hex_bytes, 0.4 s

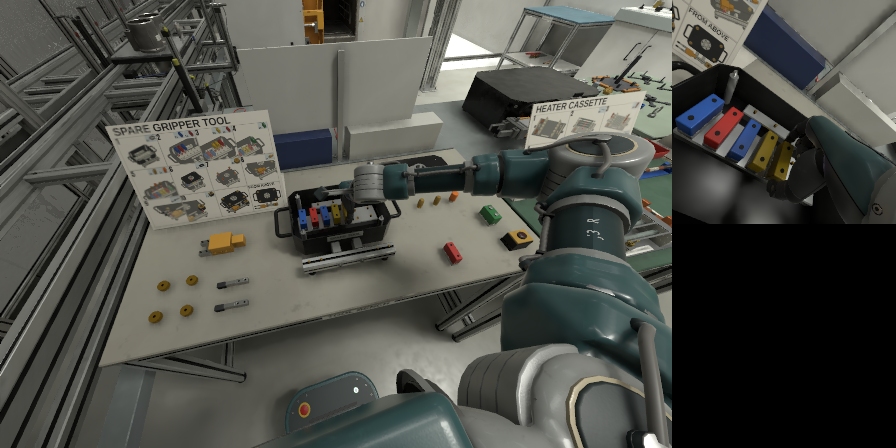R 30 511 447, -3 100 0, -20 0 98, 38, tips 15 10 124, 14 80 125, 6 45 63, -10 43 56, -22 42 51. Base. Head -17 52. Camera 1422, 0 79 61, 100 0 0

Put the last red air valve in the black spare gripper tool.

80480A6FC80080080087F80B7E680080C8528018007FA86E8037ED8378077E6833800800800800800
